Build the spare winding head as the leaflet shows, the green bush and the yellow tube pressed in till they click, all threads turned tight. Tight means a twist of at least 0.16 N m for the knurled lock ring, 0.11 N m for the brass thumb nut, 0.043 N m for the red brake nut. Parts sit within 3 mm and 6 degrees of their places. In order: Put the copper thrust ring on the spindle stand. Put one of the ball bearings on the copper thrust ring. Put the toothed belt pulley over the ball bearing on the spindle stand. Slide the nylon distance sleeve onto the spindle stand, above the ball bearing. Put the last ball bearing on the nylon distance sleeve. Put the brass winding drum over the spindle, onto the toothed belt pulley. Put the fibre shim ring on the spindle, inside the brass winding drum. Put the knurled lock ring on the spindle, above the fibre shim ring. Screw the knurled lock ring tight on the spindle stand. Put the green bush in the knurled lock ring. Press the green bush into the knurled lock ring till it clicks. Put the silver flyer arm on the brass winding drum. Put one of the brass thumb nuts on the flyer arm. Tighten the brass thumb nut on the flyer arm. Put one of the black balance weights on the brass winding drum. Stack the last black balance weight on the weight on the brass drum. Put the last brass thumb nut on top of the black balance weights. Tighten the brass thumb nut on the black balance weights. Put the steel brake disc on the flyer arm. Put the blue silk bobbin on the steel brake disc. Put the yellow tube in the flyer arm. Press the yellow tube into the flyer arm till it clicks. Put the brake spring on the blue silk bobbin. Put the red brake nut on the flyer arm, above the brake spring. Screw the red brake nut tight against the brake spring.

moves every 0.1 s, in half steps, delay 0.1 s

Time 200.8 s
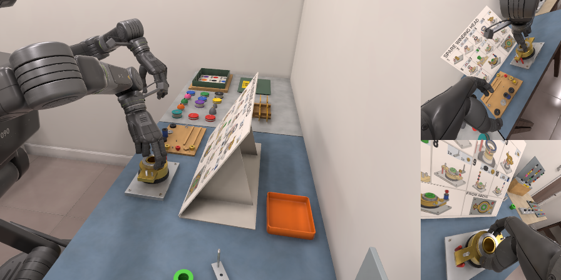C530 R462615423500600500559500419053t516513625i524581625m506581625r490542556l478542551e431541371 L451594496500600500419500558061t515491624i524415626m506415625r490460566l479460559e380573561

R498498498500534500500t499512498r500501500
R498498498500526500500
R496498499500516500500
hold
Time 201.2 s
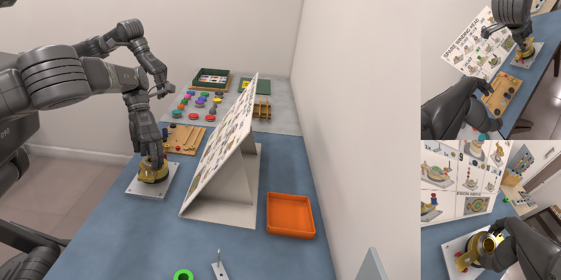C530 R462615423500600500541500409053t516513624i524581625m506581625r490543556l478542551e432543374 L451594496500600500418500558061t515491624i524415626m506415625r490460566l479460559e380573561

hold
R496496499500516500500
R496496499500530500500
R496498499500534500500
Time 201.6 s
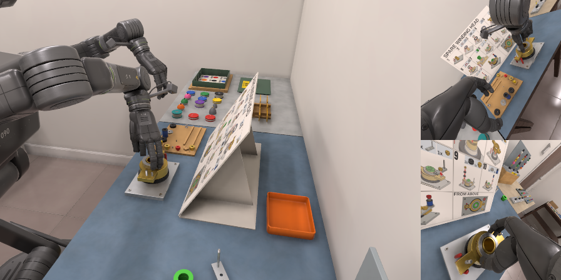C530 R462615423500600500535500406053t516513624i524581625m506581625r490543556l478542551e432543375 L451594496500600500419500558061t515491624i524415626m506415625r490460566l479460559e380573561

R496498499500526500500e501506514
R496496499500516500500
hold
hold
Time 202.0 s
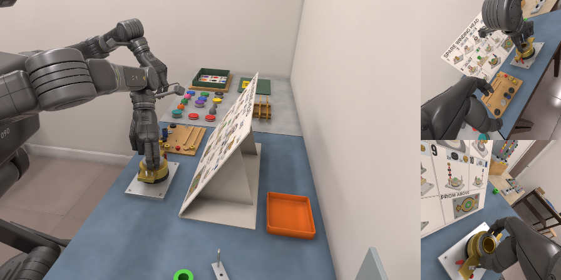C530 R462615423500600500517500401053t516513624i524581625m506581625r490543556l478542551e432544378 L451594496500600500419500558061t515491624i524415626m506415625r490460566l479460559e380573561

R496496499502512500500t498512499m500492498
R496496499502522500500
R496498499500524500500e507524507
R496496499500520500500
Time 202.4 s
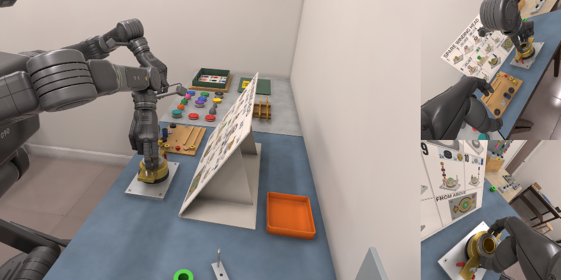C530 R462615423500600500509500400053t516513624i524581625m506581625r490543556l478542551e433545378 L451594496500600500419500558061t515491624i524415626m506415625r490460566l479460559e380573561

hold
R496498499500504500500
hold
hold
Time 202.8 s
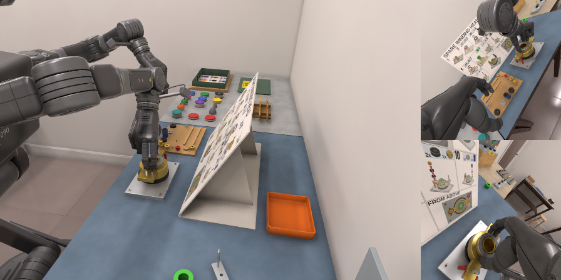C530 R462616423500600500500500400053t515513624i524581625m506581625r490543556l478542551e433548379 L451594496500600500419500558061t515491624i524415626m506415625r490460566l479460559e379573561

R498498498
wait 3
Rt499507500i500496500m500495500
Rt500501500i500499500m500499500
Rt500499500i500501500m500501500
Rt500499500i500502500m500501500
Rt500498500i500502500m500502500
Rt500497500i500502500m500502500
Rt500495500i500505500m500505500r500499502l500499502
Rm500504500r500499504l500499503
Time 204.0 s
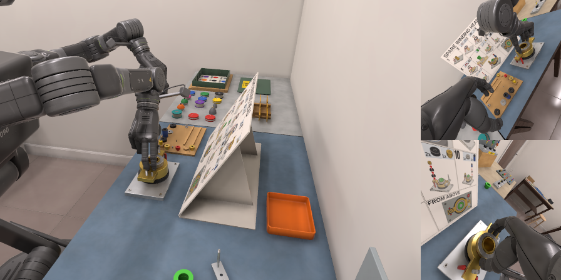C530 R462616423500600500500500400060t515509624i524584625m506584625r490543556l478542551e433548379 L451594496500600500419500558061t515491624i524415626m506415625r490460566l479460559e380573561

Rr500497505l501498506
Rm500503500r500499506l500500504
Rr500500504l500500502
Rm500503500r500501503l500500502
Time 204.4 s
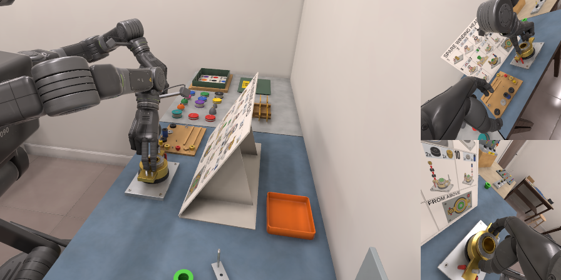C530 R462615423500600500500500400066t515506624i524588625m506586625r490540563l478540556e433548379 L451594496500600500418500558061t515491624i524415626m506415625r490460566l479460559e380573561

Rr500500502
Rm500504500r500500502
Rl501500501
Rr500500501
R498498498502482500500l500500501e495484497
R498498498502456500500l500499501e488464492
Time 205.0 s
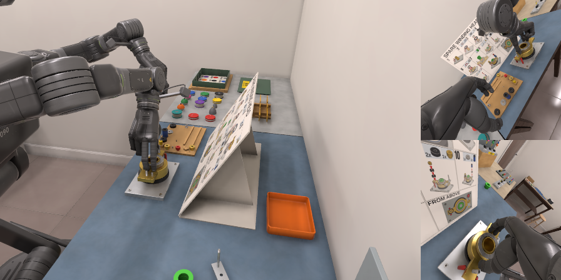C530 R462615423500600500500500400067t515505624i524588625m506588625r490541566l479540558e433548379 L451594496500600500419500558061t515491624i524415626m506415625r490460566l479460559e380573561

R497498496500430500500
R498496498500414500500t500502500i500498500m500499500
R496498499500418500500t500503500i499499500m500499500e492476457
R498496498502432500500t500507500i499497500m500496500r500500498l501500499
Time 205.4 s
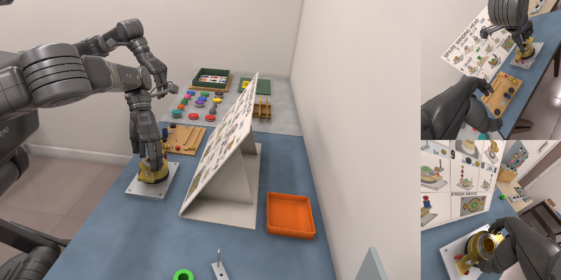C530 R461615423500600500542500409068t515506624i524587625m506590625r490541566l478539559e431542374 L451594496500600500419500558061t515491624i524415626m506415625r490460566l479460559e380572561

R498496498500458500500t500501500i500499500r500499500l501500500
hold
R498498500500496500500r500500501l500500501
hold
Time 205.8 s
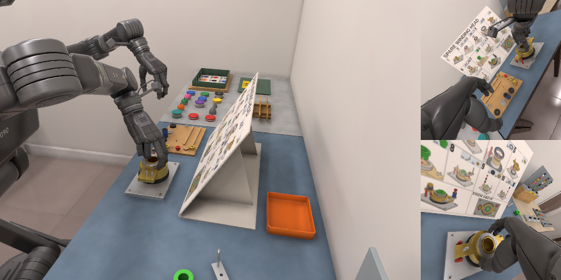C530 R461615423500600500570500428062t515509624i524585625m506586625r490540566l479539559e430539369 L451594496500600500419500558061t515491624i524415626m506415625r490460566l479460559e380573561

hold
Rt500504500i500496500m500495500
R499498496502502500500t500505500i500495500
Ri500495500m500495500
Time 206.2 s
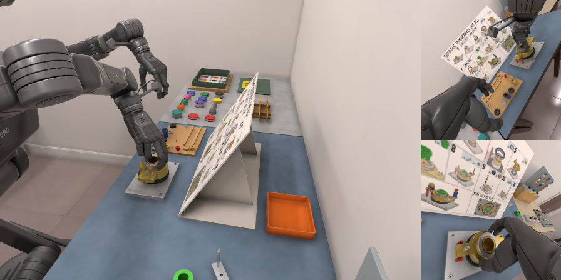C530 R461615423499600500570500429059t515510624i524583625m506584625r490540566l479539560e430539368 L451594496500600500418500558061t515491624i524415626m506415625r490460566l479460559e380573561

R498498498500502500500t500504500i499500500m500501500
Ri500499500m500498500r500500499
R498498498500502500500t500508499i500496500m500496499r500500497l500500498
Rt500512499i500493500m500493499l501500497
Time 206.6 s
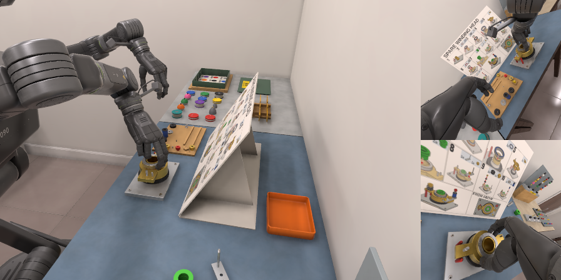C530 R461615423499600500569500428056t515512624i524582625m506583626r490540566l479539560e430539369 L451594496500600500419500558061t515491624i524415626m506415625r490460566l479460559e380573561

R498498498500506500500r500500497
R498498498500518500500t501512499i499493499m500492499r500500497l501501497
R498498498500530500500r500500497
R498498498500532500500r500500497l500500498
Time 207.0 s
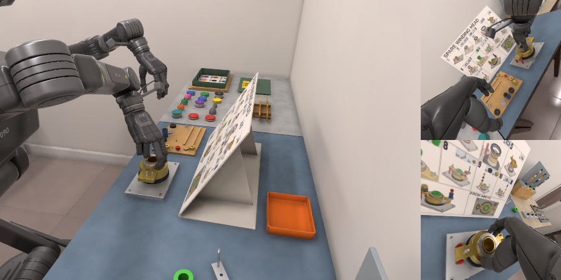C530 R462615423499600500563500422054t515513624i524581625m506582625r490540562l479539556e431540370 L451594496500600500418500558061t515491624i524415626m506415625r490460566l479460559e380573561

R498498498500526500500r500500497l500500498
R498498498500516500500
Rr500501498l500501498
hold
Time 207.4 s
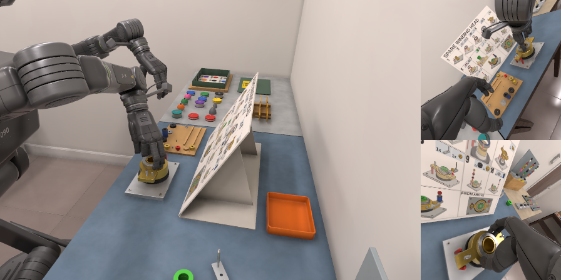C530 R462615423499600500550500413053t515513624i524581625m506582625r490540559l479540553e431541373 L451594496500600500419500558061t515491624i524415626m506415625r490460566l479460559e380573561

hold
R496498499500512498500r499501498l500501499
R496498499500524498500e499500516
R498498498500526500500
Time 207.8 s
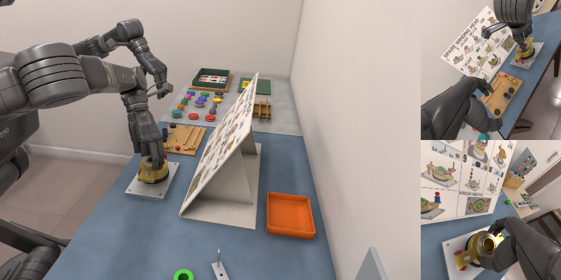C530 R462615423500600500545500411054t515513624i524581625m506582625r490541557l478541552e431541373 L451594496500600500419500558061t515491624i524415626m506415625r490460566l479460559e380573561

R498498498500520500500t502512499r500502499l500501499
R496498499500512500500
R496498499500506500500
hold
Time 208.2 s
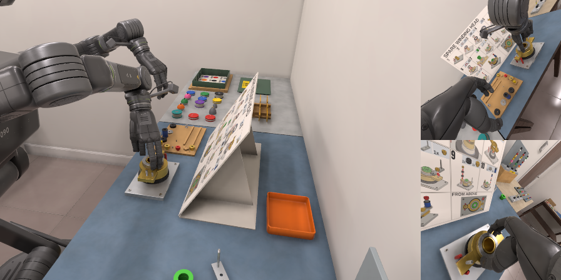C530 R462615423500600500534500406053t514513624i524581625m507582626r490543556l478542551e431542376 L451594496500600500418500558061t515491624i524415626m506415625r490460566l479460559e379573561

Rt504512499
hold
hold
R498498498500512500500
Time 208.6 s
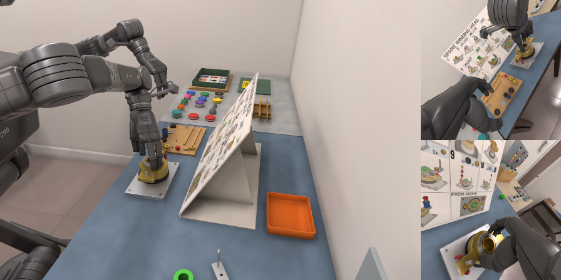C530 R462615423500600500534500406054t515513624i524581625m507582626r490543556l478542551e431542376 L451594496500600500419500558061t515491624i524415626m506415625r490460566l479460559e380573561

R498498498500520500500
R498498498500516500500
hold
hold
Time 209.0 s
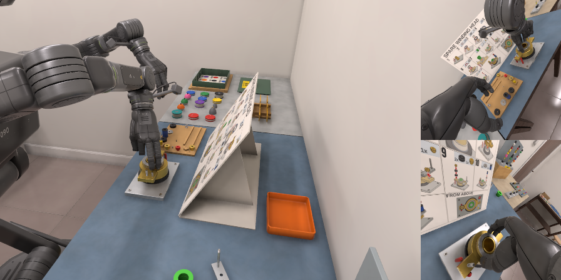C530 R462615423500600500526500403053t514513624i524581625m507582626r490543556l478542551e432543377 L451594496500600500418500558061t515491624i524415626m506415625r490460566l479460559e380573561

R496498499500512500500
R496498499500520500500
R496498499500516500500t505513499
hold
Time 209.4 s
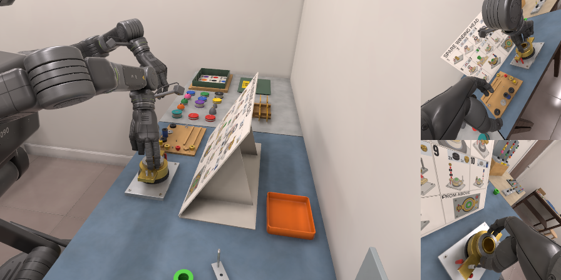C530 R462615423500600500518500402053t514513624i525581625m507582626r490543556l478542551e432544378 L451594496500600500419500558061t515491624i524415626m506415625r490460566l479460559e380573561

hold
Rt504509499i498495500m499494499
R498498498t501503500i499498500m500498500
Rt500499500i500501500m500501500
Rt500499500i500501500m500501500
Rt500498500i500501500m500502500
Rt500498500i500502500m500502500
Rt500494500i500505500m500505500r500499501l500499501
Rt500495500i499505500m500503500r500499502l501497503
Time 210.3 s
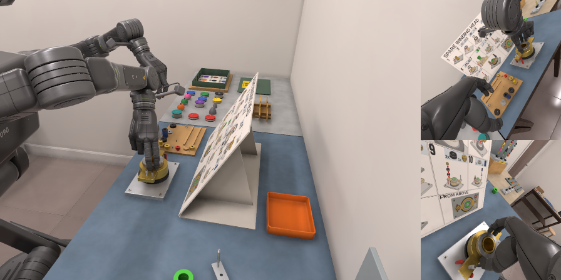C530 R461615423499600500517500401059t515511624i525584625m507585626r490543556l478542551e432544378 L451594496500600500418500558061t515491624i524415626m506415625r490460566l479460559e380573561

Ri499503500r500498506l501497504
Rr500499504l501499505
Rr500499506l500500503
Rr500499505l500500502
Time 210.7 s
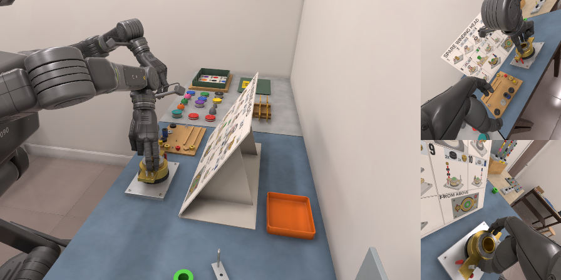C530 R461615423500600500516500401067t515506624i524588625m507588626r490541561l479539555e432544378 L451594496500600500418500558061t515491624i524415626m506415625r490460566l479460559e380573561

Rr500499503l500500502
Rr500500502
Rl501500502
hold
R497488496
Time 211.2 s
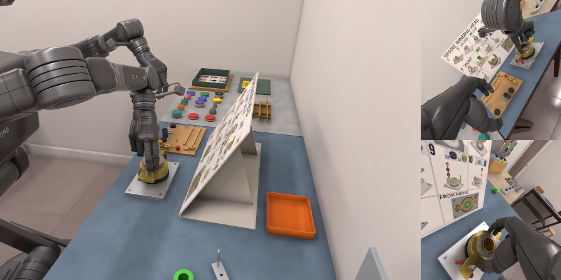C530 R461615423500600500516500401067t515506624i524588625m507588626r490540566l478539558e432544378 L451594496500600500419500558061t515491624i524415626m506415625r490460566l479460559e380573561

R499474496l500500501e492480499
R505464481500496500500t500505500i500495500m500494500e488468490
R514464455500488500500t500511500i500489500m500490500e487464462
R523472425500480500500t500504500i500498500m500498499
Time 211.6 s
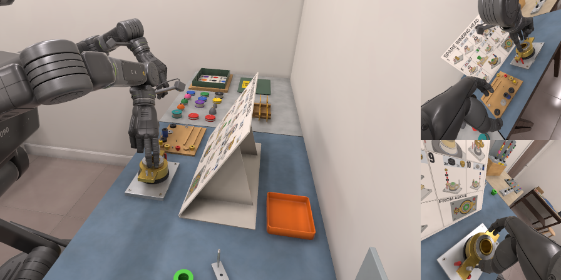C530 R462611422500600500517500402065t515507624i524587625m507586626r490540566l479539560e431540377 L451594496500600500419500558061t515491624i524415626m506415625r490460566l479460559e380573561

R530480401502474500500i500499500m500498500
R534490388500472500500t500503500i500496500m500497500
R536494386500470500500t500504500i500495500e476490393
R536498388500470500500t500504500e471494398
